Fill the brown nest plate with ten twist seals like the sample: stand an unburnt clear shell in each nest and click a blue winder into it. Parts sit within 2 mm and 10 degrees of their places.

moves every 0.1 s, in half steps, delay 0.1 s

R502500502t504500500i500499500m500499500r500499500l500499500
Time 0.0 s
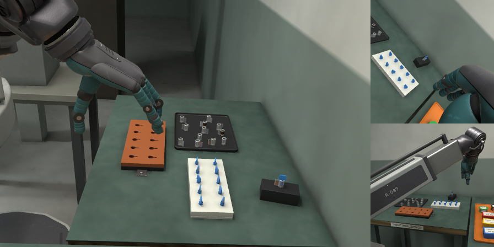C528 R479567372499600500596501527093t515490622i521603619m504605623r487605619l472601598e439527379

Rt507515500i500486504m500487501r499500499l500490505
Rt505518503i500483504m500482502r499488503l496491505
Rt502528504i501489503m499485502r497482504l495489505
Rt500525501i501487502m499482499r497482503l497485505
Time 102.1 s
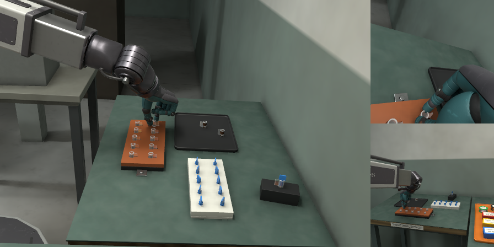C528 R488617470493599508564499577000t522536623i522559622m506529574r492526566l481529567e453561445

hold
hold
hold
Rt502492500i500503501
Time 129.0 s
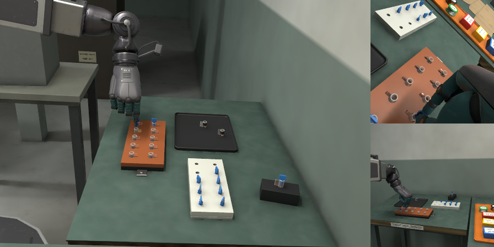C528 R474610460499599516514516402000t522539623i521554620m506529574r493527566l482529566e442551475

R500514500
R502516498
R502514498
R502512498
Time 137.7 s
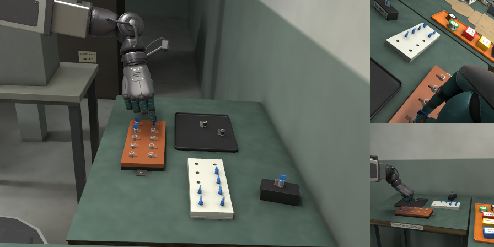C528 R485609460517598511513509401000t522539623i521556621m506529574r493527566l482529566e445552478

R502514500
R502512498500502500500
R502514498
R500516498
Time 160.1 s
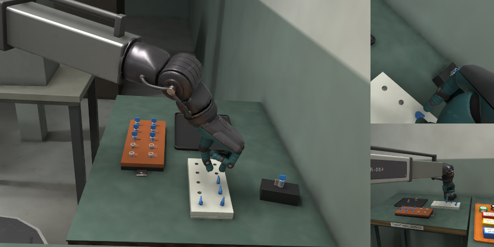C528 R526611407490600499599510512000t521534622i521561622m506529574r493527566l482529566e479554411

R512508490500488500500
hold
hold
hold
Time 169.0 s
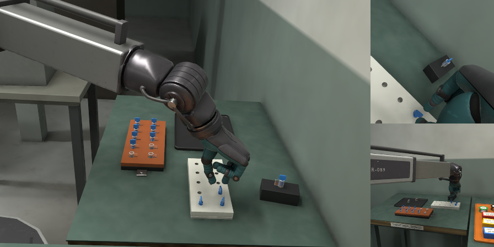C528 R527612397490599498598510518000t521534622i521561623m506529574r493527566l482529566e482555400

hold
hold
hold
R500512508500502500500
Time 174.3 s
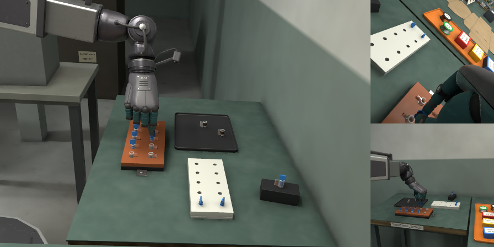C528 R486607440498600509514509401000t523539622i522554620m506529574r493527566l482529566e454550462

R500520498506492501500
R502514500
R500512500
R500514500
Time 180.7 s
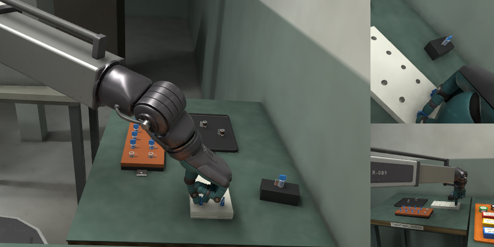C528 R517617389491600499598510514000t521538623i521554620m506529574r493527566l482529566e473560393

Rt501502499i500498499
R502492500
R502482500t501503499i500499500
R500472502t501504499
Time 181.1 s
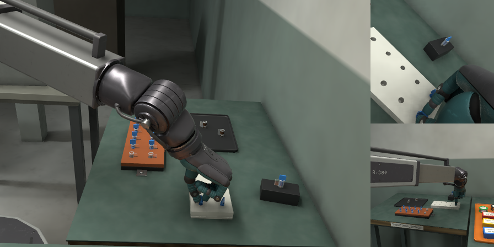C528 R517616389491600499598510514000t522538622i521554620m506529574r493527566l482529566e473559393

R499464504
R492456509500510500500t501504499
R480454519500522500500
R460464537500542500500
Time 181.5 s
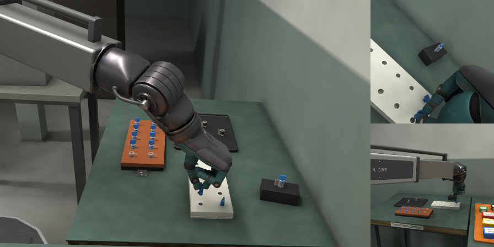C528 R516608390491600499599509509000t522540622i521555621m506529574r493527566l482529566e472553395

R443480552500560500500
R430492566500574500500
R425496573500582500500
R422498576500584500500
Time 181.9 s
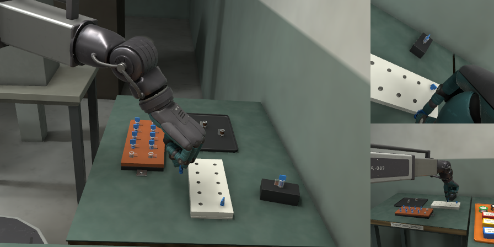C528 R503604402492600504593509464000t523540622i521555621m506529574r493527566l482529566e459548412

R422502576500584502500
R422504576500584502500
R424508575499584504500
R432512568499576504500
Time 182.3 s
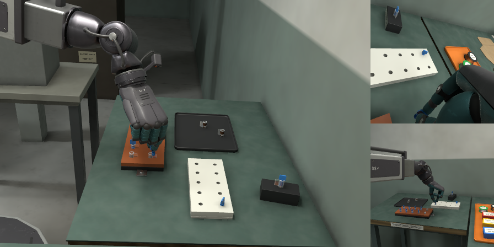C528 R487604418496600508555508417000t523540622i521555621m506529574r493527566l482529566e446548437

R442516558499566504500
R457516543499548504500
R474512528500530502500
R489506514
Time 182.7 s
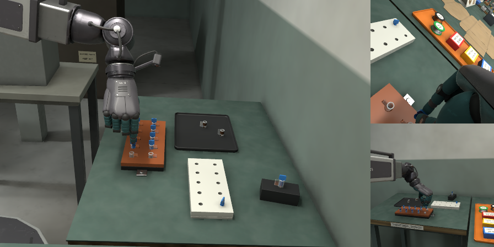C528 R475606429499600508516508402000t523540622i521555621m506529574r493527566l482529566e443549452

R499504504502504502500
R502502500
hold
R502502500500498502500
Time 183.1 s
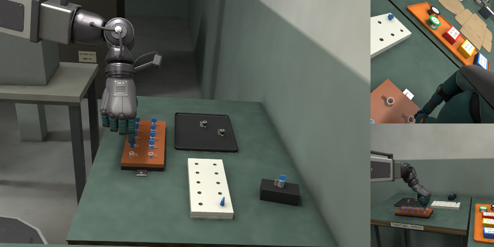C528 R475607430499600508512508401000t523540622i521555621m506529574r493527566l482529566e443550454

R502510500502496502500
R500518500504494503500
R500518500504494501500
R500516500
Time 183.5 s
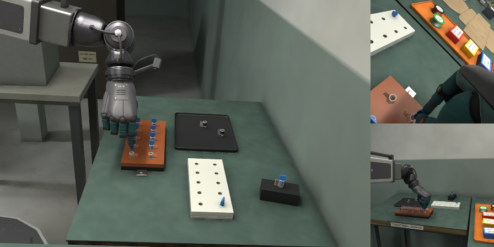C528 R474609430498599510515510402000t523540622i521555621m506529574r493527566l482529566e443551453

R502514500
R502514500
R502514500
R502514500
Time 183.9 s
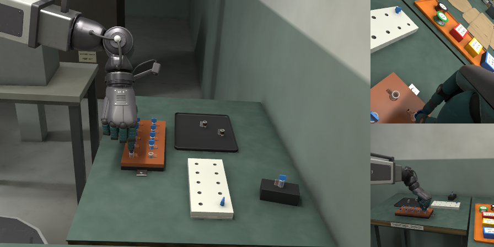C528 R474612430498599510516511402000t523540622i521555621m506529574r493527566l482529566e443554453

R500512500
R500510500
hold
hold
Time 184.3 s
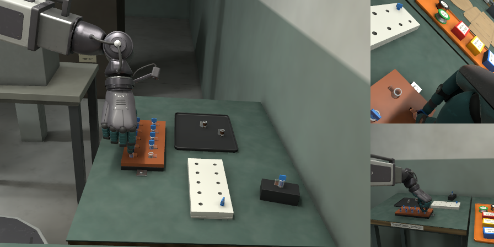C528 R474615430498599510516510402000t523540622i521555621m506529574r493527566l482529566e443556453

hold
Rt502498500i500503501
Rt503499499
Rt503499499
Rt500498500i500503501
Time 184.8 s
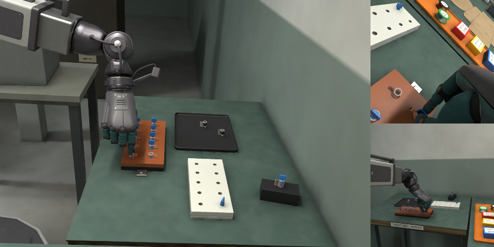C528 R474615430498599510516510402000t524539622i521557621m506529574r493527566l482529566e443556453

Rt498497500i500502500
Rt497496501i499500500
hold
Rt498498501i500499500
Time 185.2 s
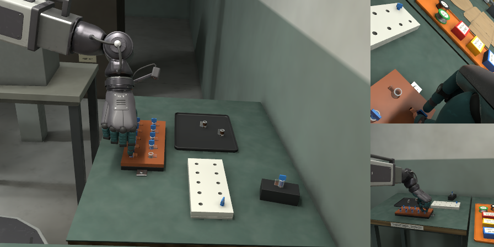C528 R474615430498599510516510402000t523536622i521559622m506529574r493527566l482529566e443556453

Ri500499500
Rt499499500i500499500
Ri500499500
Ri500501500
R502498498
R502488498i500502501
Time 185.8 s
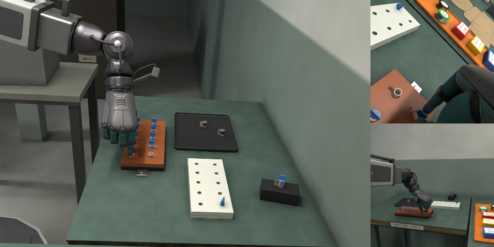C528 R474615430498599510516510402000t522534623i521558622m506529574r493527566l482529566e443556453

R504480499i500499500
R512478492500494500500i500499500
R524482480500486500500i500501500
R548486461500472500500
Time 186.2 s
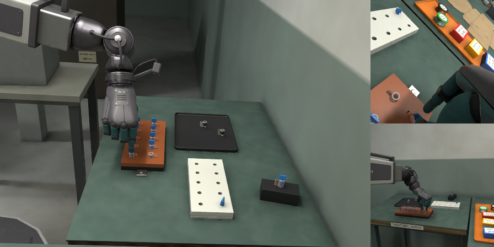C528 R475611429498599510518510402000t522534623i521558622m506529574r493527566l482529566e443553452

R572490443498460500500
R587494431498450500500i500502500
R594496425498446498500
R599498421500444498500
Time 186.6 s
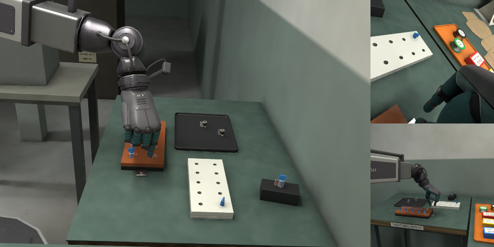C528 R488609418494599509543511410000t522534623i521560622m506529574r493527566l482529566e452551441

R599500421498444498500
R599502421499444496500
R597506423499444496500
R587512429499450496500
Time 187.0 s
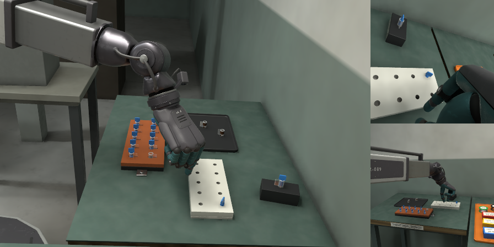C528 R509609402491599506575511435000t522534622i521561623m506529574r493527566l482529566e466552421

R575518441501458496500
R555518458500468498500
R534516474500480498500
R516510489
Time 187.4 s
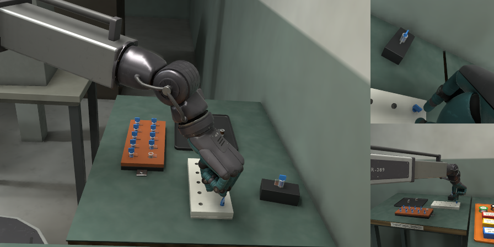C528 R524612389490599503592510462000t522534622i521561623m506529574r493527566l482529566e479555404

R505504497
R500502500498500500500
hold
hold
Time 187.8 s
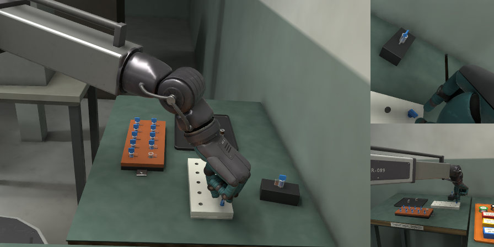C528 R526613387491600503593510465000t522534622i521561623m506529574r493527566l482529566e481556402

R504510509
R508518514500502498500
R506520511
R503514507
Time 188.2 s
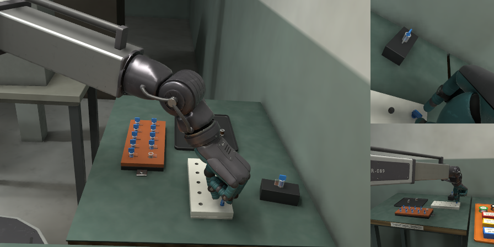C528 R527615388491600503593509465000t522534622i521561623m506529574r493527566l482529566e481558403

R501508504
hold
hold
hold
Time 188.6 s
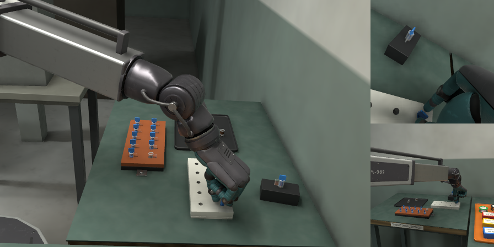C528 R527617389492600503593509465000t522534622i521561623m506529574r493527566l482529566e481560404

Rt500502500i500497499
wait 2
Rt500502500i500497499
Rt500503500
hold
Rt500503500i500497499
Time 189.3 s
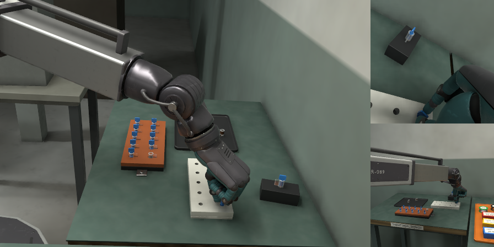C528 R527617389492600503593509465000t522537622i521556621m506529574r493527566l482529566e481560404

hold
hold
R502492500i500497499
R502482500t501500500
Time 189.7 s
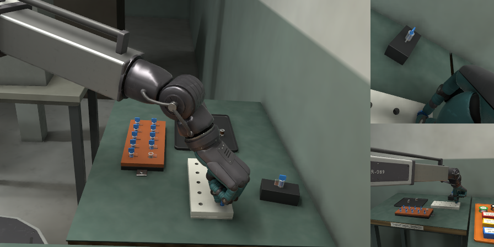C528 R527617389492600503593509465000t522539623i521555621m506529574r493527566l482529566e481560404

R500472500
R500464502500502500500t500499500i500497499
R489454512500508502500t500499500
R477452526500518502500i500497499
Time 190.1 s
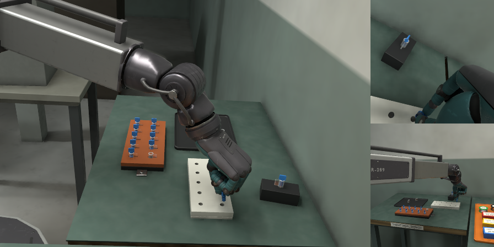C528 R527610389492600503593509463000t522537623i521554620m506529574r493527566l482529566e481555404

R452464546500534500500
R432482566500550500500
R416492584500562500500
R409496592500568500500
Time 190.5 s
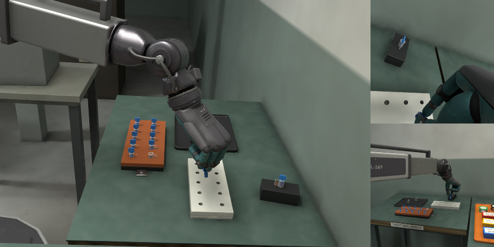C528 R515604401493600505578509439000t522536623i521552620m506529574r493527566l482529566e473548417

R406502594500572502500
R407506592500570502500
R416512584500564502500
R429514574499556504500
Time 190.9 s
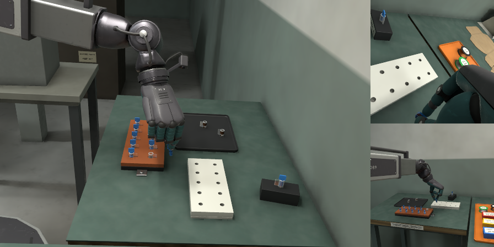C528 R496604420498600507539507408000t522536623i521552620m506529574r493527566l482529566e459548441

R451516554501540504500
R469514533501524504500
R487510516502512502500
hold
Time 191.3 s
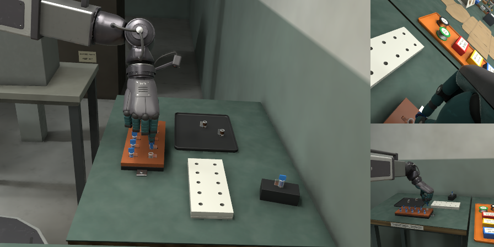C528 R486606430499600507514507401000t522536623i521552620m506529574r493527566l482529566e454550454

hold
hold
R501512494522498502500
R500522490540498504500
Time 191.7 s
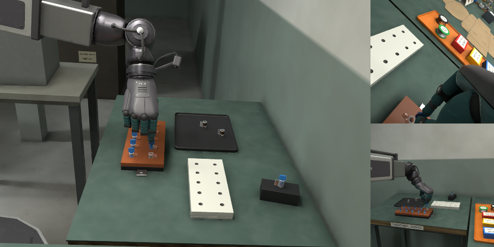C528 R486607430499600509513509401000t522536623i521552620m506529574r493527566l482529566e455550454

R502520490534498503500
R503514494
R502514498504500499500
R500514502
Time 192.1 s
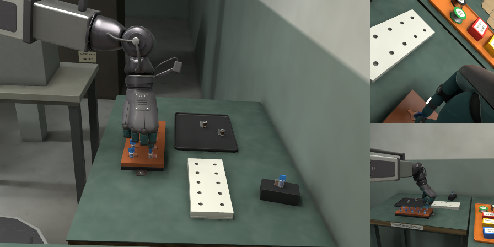C528 R486611429497596528514528405000t522536623i521552620m506529574r493527566l482529566e455551444

R500514500
R502514500
R502512500
R502510500
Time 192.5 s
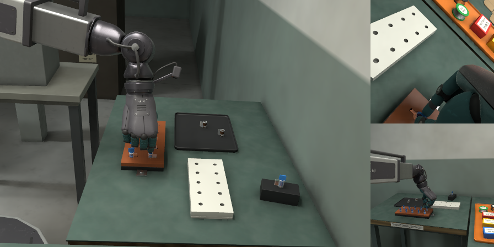C528 R486614429498596529514529405000t522536623i521552620m506529574r493527566l482529566e455553444

hold
R500502500
hold
hold
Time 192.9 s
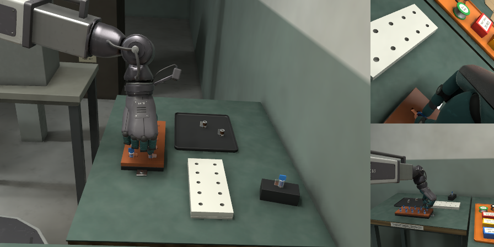C528 R486615429498596529514529405000t522536623i521552620m506529574r493527566l482529566e455554444

Rt501498500i500503501
Rt502498500
Rt503499499
Rt500498500i500503501
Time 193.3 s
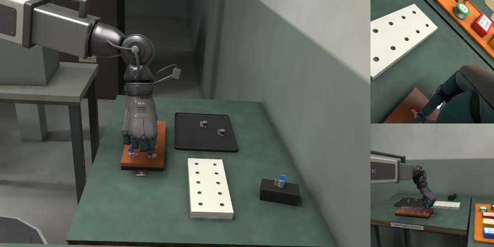C528 R486615429498596529514529405000t524534623i521555620m506529574r493527566l482529566e455554444

Rt498499500i500501501
Rt497499500
Ri500501500
Ri500503501
Rt499501500i500502501
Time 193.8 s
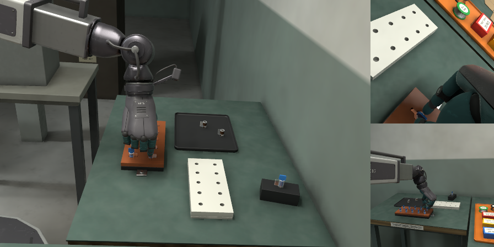C528 R486615429498596529514529405000t522533623i521557622m506529574r493527566l482529566e455554444

hold
Ri500502501
hold
R502498500i500503501r499499502l502500498
R502488500
R502480502
R500482512r499500502
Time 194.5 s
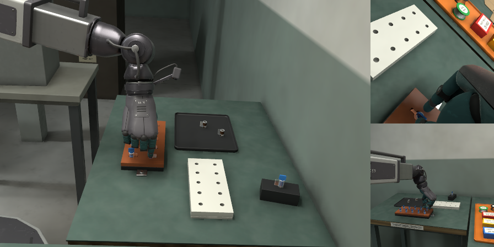C528 R486614429498596529514529405000t521534623i521561622m506529574r492526566l481529566e455553444

R501488527500502502500
R500486551502504502500
R498480573503504505500
R496478591505504505500
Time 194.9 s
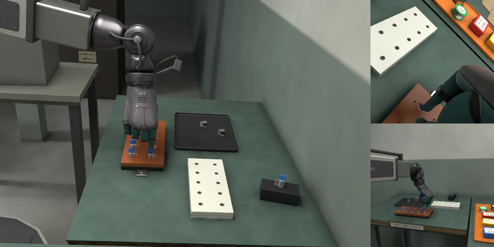C528 R486610435498596529512529405000t521534623i521562623m506529574r492526566l481529566e455550449

R497480599505504505500
R497482601507506505500
R497484601507506507500
R496488603507506507500
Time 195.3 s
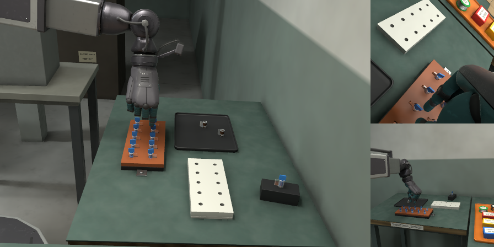C528 R485606456496595532508532406000t521534623i521562623m506529574r492526566l481529566e456546464

R497490601507504505500
R496494591505504505500
R497496577505504505500
R499498555
